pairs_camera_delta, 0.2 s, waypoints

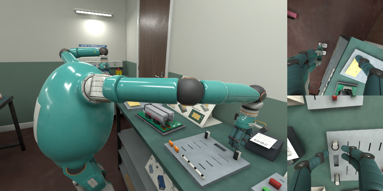R 422 216 631, -3 95 32, -92 10 -39, 31, tips 0 -24 145, 12 24 146, -12 24 146. L -333 -136 1235, -3 95 31, 73 -19 66, 105, tips 0 62 145, 12 -61 147, -12 -61 147. Base. Camera 482, 2 -95 -31

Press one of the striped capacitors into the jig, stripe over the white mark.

R: position x=+3 y=+1 z=-2 rotation rx=-0.3 ry=+0.1 rz=-0.3 grip=+1 thumb thumb_x=+0 thumb_y=+0 thumb_z=+0 index index_x=+0 index_y=+0 index_z=+0 middle middle_x=+0 middle_y=+0 middle_z=+0 | L: position x=+0 y=+0 z=+0 grip=+1 thumb thumb_x=+0 thumb_y=+0 thumb_z=+0 index index_x=+0 index_y=+0 index_z=+0 middle middle_x=+0 middle_y=+0 middle_z=+0 | base forward=+0 left=+0 turn_left=+0.0
